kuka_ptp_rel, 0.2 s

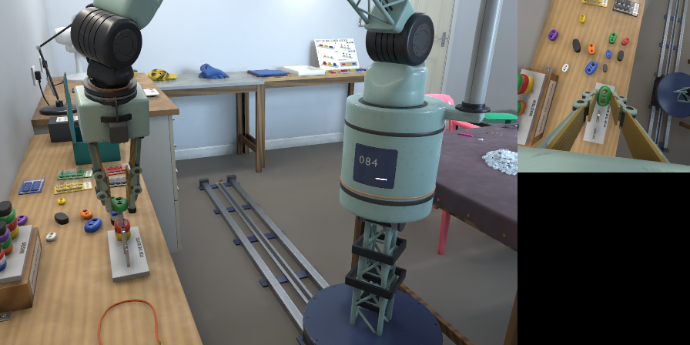R joints 17 49 95 -24 42 122, 782 -317 110, -13 -24 -96, -87 50 0, 33. Torso joints 222. Base. Camera 1313 403 485, -77 -53 -35, -57 82 0

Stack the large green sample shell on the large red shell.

PTP_REL {A1 0.02, A2 0.40, A3 0.01, A4 -0.19, A5 -0.39, A6 0.24}
GRIP(25.1)
